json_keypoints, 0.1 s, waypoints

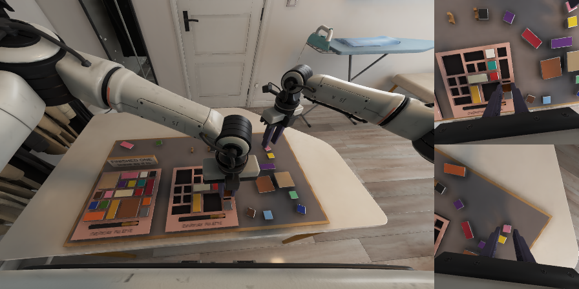R 531 -212 861, 0 0 -100, 43 -90 0, 36. L 327 -32 854, 0 0 -100, 8 -100 0, 24. Base. Head 0 50. Camera 147 0 1304, 64 0 -77, 0 -100 0
{"right": {"points": [531.4, -212.1, 980.8, 519.4, -186.2, 860.9, 543.3, -237.0, 860.6]}, "left": {"points": [326.9, -31.3, 974.5, 329.0, -53.7, 854.5, 325.2, -9.6, 854.4]}, "base": [0.0, 0.0, 0.000], "head": [0.001, 0.871]}

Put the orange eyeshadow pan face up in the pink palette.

{"right": {"points": [531.4, -213.1, 967.8, 519.4, -187.2, 847.9, 543.3, -238.0, 847.7]}, "left": {"points": [326.7, -32.6, 968.5, 328.8, -51.6, 848.5, 325.4, -13.5, 848.5]}, "base": [-0.2, 0.0, 0.000], "head": [-0.003, 0.865]}
